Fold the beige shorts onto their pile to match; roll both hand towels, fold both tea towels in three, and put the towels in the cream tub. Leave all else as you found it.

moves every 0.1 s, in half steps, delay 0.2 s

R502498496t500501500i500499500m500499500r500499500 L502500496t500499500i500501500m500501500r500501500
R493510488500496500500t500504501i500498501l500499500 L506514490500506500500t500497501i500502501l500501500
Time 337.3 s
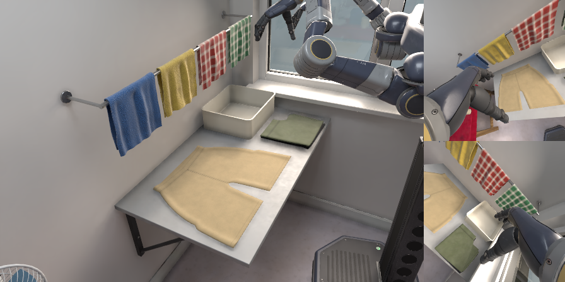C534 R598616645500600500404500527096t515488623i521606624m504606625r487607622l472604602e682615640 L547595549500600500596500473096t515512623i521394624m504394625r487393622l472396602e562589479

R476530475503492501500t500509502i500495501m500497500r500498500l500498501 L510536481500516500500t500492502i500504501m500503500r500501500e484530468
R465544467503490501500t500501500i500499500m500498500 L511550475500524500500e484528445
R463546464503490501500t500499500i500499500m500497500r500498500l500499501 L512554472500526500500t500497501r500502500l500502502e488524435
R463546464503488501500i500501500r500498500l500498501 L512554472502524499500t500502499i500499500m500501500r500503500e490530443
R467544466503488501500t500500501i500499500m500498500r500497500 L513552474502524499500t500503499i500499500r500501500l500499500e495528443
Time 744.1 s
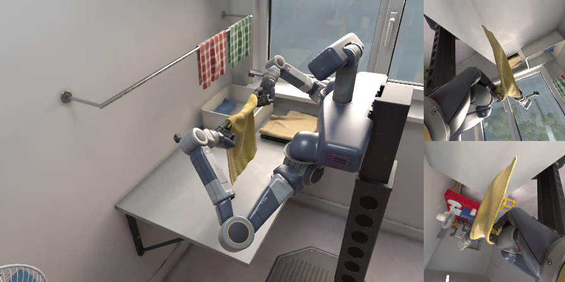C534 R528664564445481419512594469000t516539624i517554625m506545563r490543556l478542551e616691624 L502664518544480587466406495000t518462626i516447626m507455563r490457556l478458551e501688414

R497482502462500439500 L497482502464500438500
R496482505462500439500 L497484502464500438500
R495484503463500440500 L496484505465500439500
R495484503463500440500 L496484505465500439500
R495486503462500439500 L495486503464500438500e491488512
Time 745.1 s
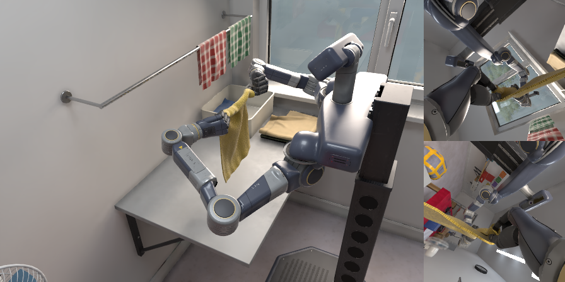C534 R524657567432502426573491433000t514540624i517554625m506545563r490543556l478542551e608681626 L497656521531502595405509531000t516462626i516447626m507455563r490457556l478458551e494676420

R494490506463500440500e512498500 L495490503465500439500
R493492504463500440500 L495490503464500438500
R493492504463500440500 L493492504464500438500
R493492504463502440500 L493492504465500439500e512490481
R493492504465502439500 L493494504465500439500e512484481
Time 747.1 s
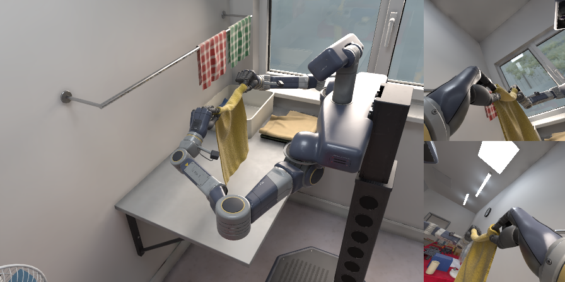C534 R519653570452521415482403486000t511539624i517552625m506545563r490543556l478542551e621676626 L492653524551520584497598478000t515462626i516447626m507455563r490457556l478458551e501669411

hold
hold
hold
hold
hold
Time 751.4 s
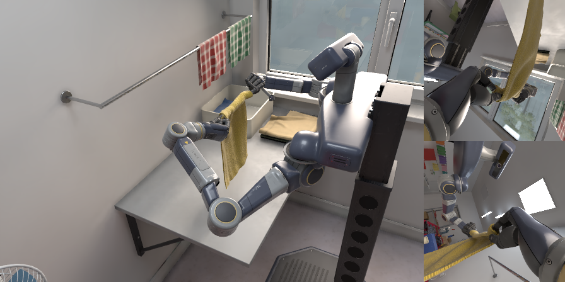C534 R523659567437515423547429448000t513539624i517553625m506545563r490543556l478542551e614684626 L497659521536486592424438520000t516462626i516447626m507455563r490457556l478458551e495679420

R505504497524500542500 L505504497527498547500e510512490
R505504497526500541500 L505504497526500545500
R507506496527500542500 L503504498526500545500
R507506496527500542500 L503504498526500545500
R505504497527500542500e497492502 L505504497526500545500
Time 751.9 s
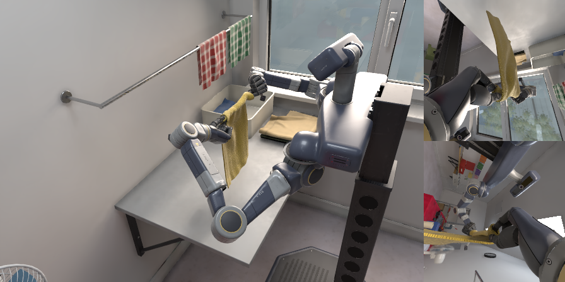C534 R524660567433507426569468435000t514539624i517553625m506545563r490543556l478542551e610685626 L497660521543480588459409500000t517462626i516447626m507455563r490457556l478458551e498684417

R505504497525500543500 L503504498527500547500
R505504497525500543500 L503502498527500547500
R505506497527500542500 L503504498526500545500
R505506497527500542500 L505502497528500544500e520536495
R505504497527500542500 L505502497528500544500
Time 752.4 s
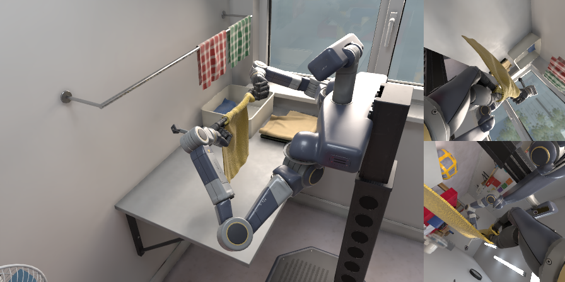C534 R525662566432496426572516433000t514539624i517553625m506545563r490543556l478542551e610685626 L498662520552480583502403475000t517462626i516447626m507455563r490457556l478458551e501692416

R505504497527500542500 L503504498526498545500
R505504497524500542500 L504504500527498547500
R505506497524500542500 L505502497527500547500
R504506500527500542500 L505502497526500545500
R504504500527500542500e515504498 L503502498526500545500
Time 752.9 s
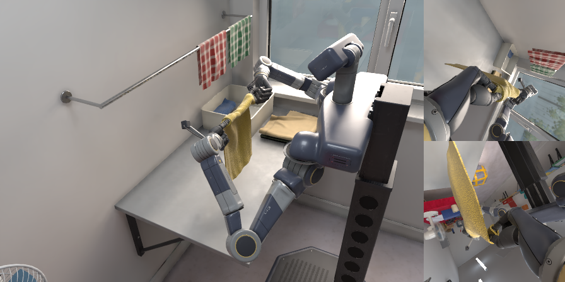C534 R526663565436487424557559442000t515539624i517553625m506545563r490543556l478542551e611686625 L499663520560483578542423452000t517462626i516447626m507455563r490457556l478458551e507704416

R505504497525500543500 L503502498528500544500
R505504497527500542500 L505502497529500546500
R503504498527500542500 L505502497525500543500
R503504498525500543500 L505502497515500526500
R503504498525500543500 L505504497506500510500
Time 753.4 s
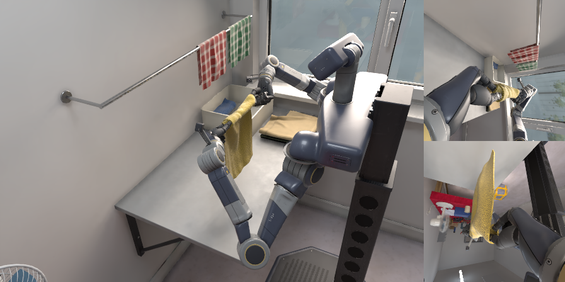C534 R527664565443481420525589461000t516539624i517553625m506545563r490543556l478542551e615689624 L500664519566491575567462437000t517462626i516447626m507455563r490457556l478458551e515718421

R503504498526502541500 L505504497
R505502497526502541500 L507504496501500502500
R505502497525500543500
R503504498525500543500 L505502497501500502500
R503504498527500542500 L505504497
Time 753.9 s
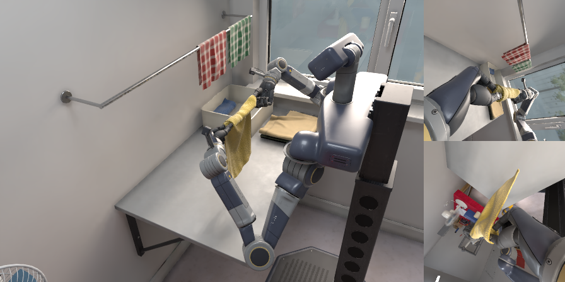C534 R528666565451479415486598485000t516539624i517553625m506545563r490543556l478542551e618696622 L501665519567495574572476434000t518462626i516447626m507455563r490457556l478458551e519723424

R503502498527500542500 L505504497501500502500
R505502497525500543500 L505504497
R505502497525500543500 L504504495501500502500
R503504498527500542500 L504504495
R503504498527502542500 L505504497501500502500
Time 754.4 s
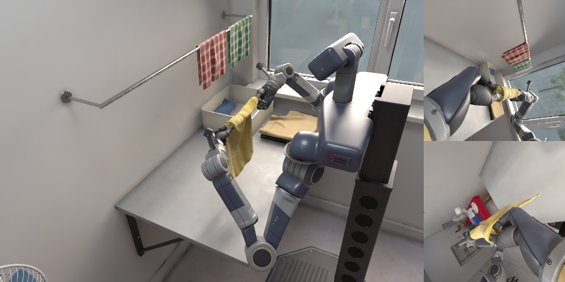C534 R529667564460482410446584507000t517539624i517553625m506545563r490543556l478542551e621707616 L502667518567495574572478434000t518462626i516447626m507455563r490457556l478458551e520724424

R505502497524502542500 L505504497
R505502497523500540500 L505502497501500502500
R503500498514500524500 L505500497
R502500499505500509500 L503500498
hold
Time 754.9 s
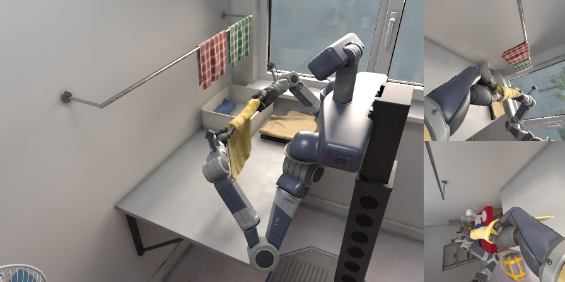C534 R530668564465489407418552524000t517539624i517553625m506545563r490543556l478542551e622719607 L503668518567495575572479434000t518462626i516447626m507455563r490457556l478458551e522726425

hold
hold
hold
hold
L500500500
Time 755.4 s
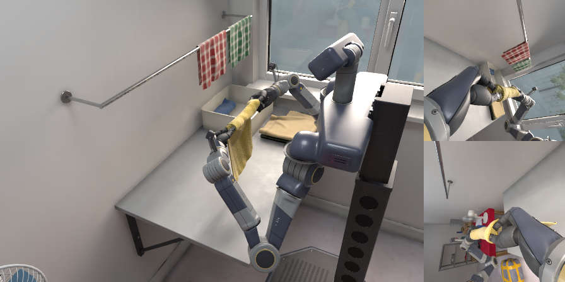C534 R530668564466489407416548525000t517539624i517553625m506545563r490543556l478542551e622721606 L503668518567496575572479434000t518462626i516447626m507455563r490457556l478458551e523726425

hold
L502498499
hold
hold
hold
hold
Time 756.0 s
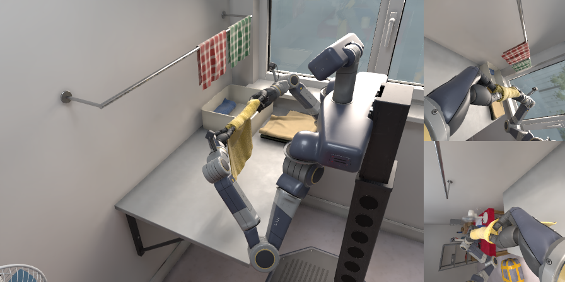C534 R530668564466489407416549525000t517539624i517553625m506545563r490543556l478542551e622720606 L503668518567495575572479434000t517462626i516447626m507455563r490457556l478458551e523726425

hold
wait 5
R521528485 L521528485
R538558473e538554430 L538558473
R541562471500500500500e534558415 L540562470
R534558475e520554410 L533558476
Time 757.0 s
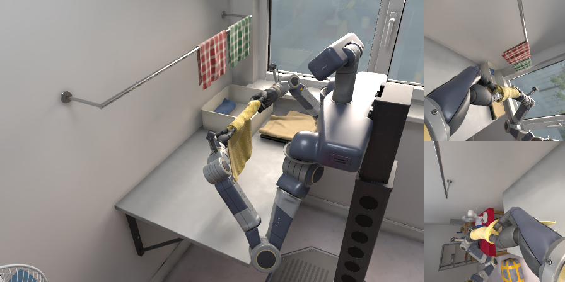C534 R531671563466489407416549525000t517539624i517553625m506545563r490543556l478542551e623723603 L504671517567496574572479434000t517462626i516447626m507455563r490457556l478458551e526729426

R522554482e508546410 L522554482
R515552487 L515550487
R511546491 L511546491
R507540496e477526428 L507540496
R498534501503500498500e468520449 L498534501498502504500e517510537
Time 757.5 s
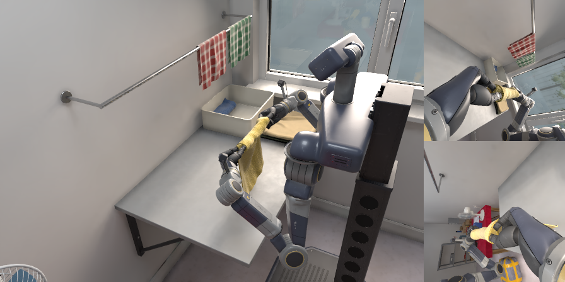C534 R539687557466489407416549525000t517539624i517553625m506545563r490543556l478542551e628738577 L512687511566495575573479434000t517462626i516447626m507455563r490457556l478458551e549741439

R489530504507500496500e475510477 L488530507496502505500
R478526513507498496500e494498513 L478526513493500504500
R470524520506500499500e505492536 L471524517493500504500
R468524521506500499500e506490543 L468522521495500503500
R467524519508500498500e502488540 L465524520495500503500
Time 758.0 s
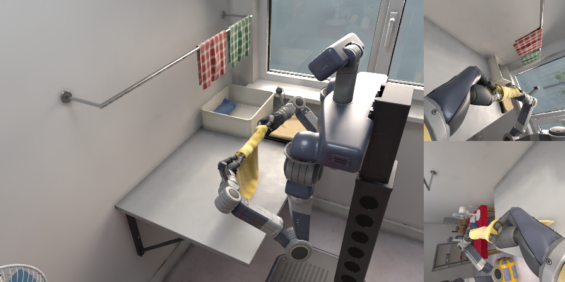C534 R536697558466492406417549526000t517539624i517553625m506545563r490543556l478542551e623742566 L510697512567499574572479434000t517462626i516447626m507455563r490457556l478458551e553743446

R467524519508502498500 L467526519493498504500
R468528521507502496500 L469528518493498504500
R468530521507500496500 L469530518493500504500
R468532521510500497500 L467532519493500504500
R466534522510502497500 L465534520491498505500
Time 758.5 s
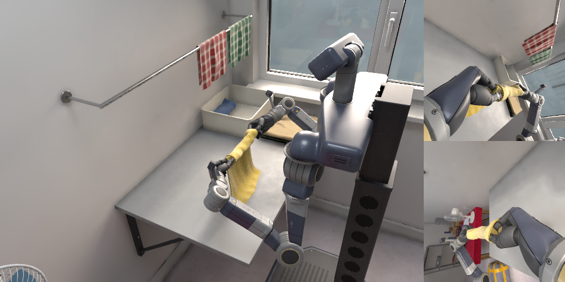C534 R527704564466499406418550529000t517539624i517553625m506545563r490543556l478542551e623739576 L500704518567505574573477436000t517462626i516447626m507455563r490457556l478458551e546741440

R464536521510502497500 L464536521491498505500
R464538521510500497500 L464538521491500505500
R465540523511500496500 L464540521490498506500
R463542524513500495500 L463542524488498507500
R460544523513500495500 L461544525488500507500
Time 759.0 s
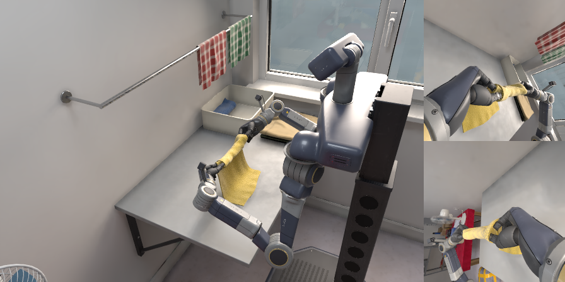C534 R516715570467509406420549533000t517539624i517553625m506545563r490543556l478542551e620736585 L490715524567514573574475437000t517462626i516446626m507455563r490457556l478458551e537738436

R460546523513502495500 L460548523488500507500e457480490
R463548524513502495500 L462548522488498507500e461480493
R464546521513500495500 L464544521488498507500
R465542520513500495500 L466544522489498509500
R468540521515500494500 L467542519487498510500
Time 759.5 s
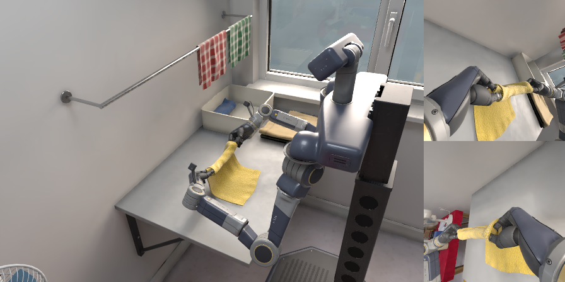C534 R505729576468522408422549539000t517539624i517553625m506545563r490543556l478542551e614732594 L478728531566526571575473440000t517462626i516446626m507455563r490457556l478458551e526733435

R470538520517500493500 L469538518486498508500
R471536517517500493500 L471536517486500508500
R471536517517500493500 L473536518486500508500
R472536516517500493500 L473536518486498508500
R474534515518500494500 L472536516486498508500
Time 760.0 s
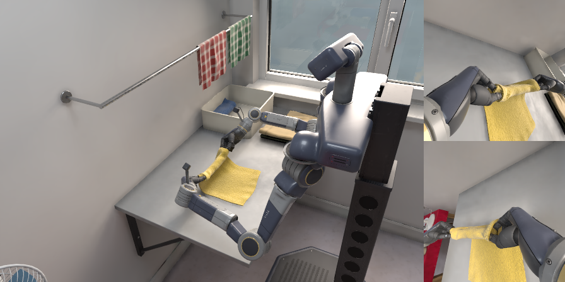C534 R495741582471537412425548545000t517539624i517553625m506545563r490543556l478542551e607728600 L469741536563539567578471444000t517462626i516446626m507455563r490457556l478458551e517729438

R475532512518500494500 L474534515488500507500
R476532514518500492500 L477532516488500507500
R478532513518500492500 L479532515487498510500
R479528512517500493500 L481528511487498510500
R488516507510500497500 L490516506
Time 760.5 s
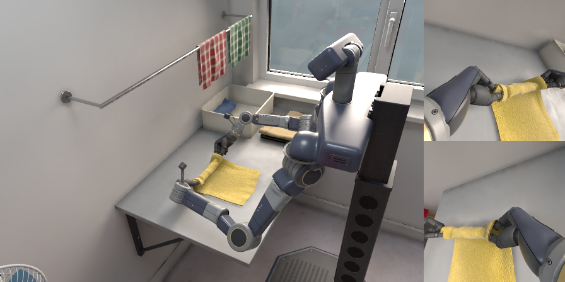C534 R488751587474552419427545552000t517539624i517553625m506545563r490543556l478542551e598723604 L461751541560552561579470447000t517462626i516446626m507455563r490457556l478458551e509724442

hold
hold
hold
hold
R503502498
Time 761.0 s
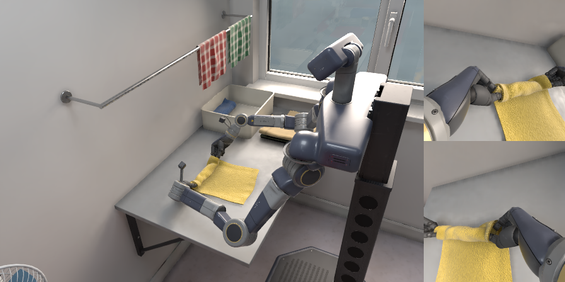C534 R484756588476559423429543555000t517539624i517553625m506545563r490543556l478542551e595721605 L458756543557557558581470450000t517462626i516446626m507455563r490457556l478458551e507723444

R505504497
Rt499508497i501493497m500500502r500499502l500499501
Rt498502499i499499499m500499507r500498505l501497503
Rt498497500i499503500m500499506r500496507l501498507
R502500499t498495500i499506500m500499508r500498507
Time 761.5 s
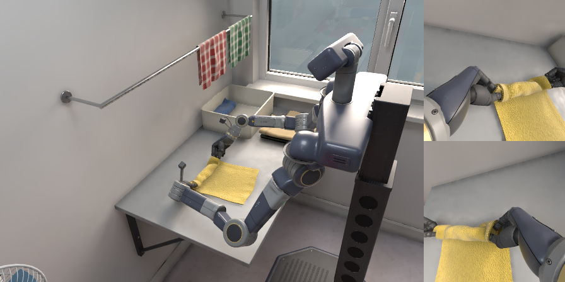C534 R485756588476559423429543555000t517539624i517554625m506545563r490543556l478542551e595721605 L458756543557557559581470450000t517462626i516446626m507455563r490457556l478458551e507723444

Rt497493500i499507500l500500504
Rr500501503
Rt498493501i499506501m500500502r500500502l500500501
R503498501i499506501m500500501l500500501
R507498508t500497501i499505501
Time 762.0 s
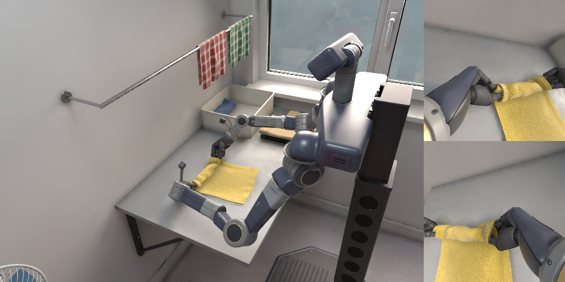C534 R485757588476559423429543555000t515535623i516558624m506543574r490540565l479539558e595721605 L458756543557557559581470450000t517462626i516446626m507455563r490457556l478458551e507723444

R510498513t501504499i500498499m500500499r500500499
R512496516t501509498i501493498m500500497r500500497l501500497
R513496518t501510497i501491497
R513496518m500500497r500500497
R513496518m500500497r500500497l501500498
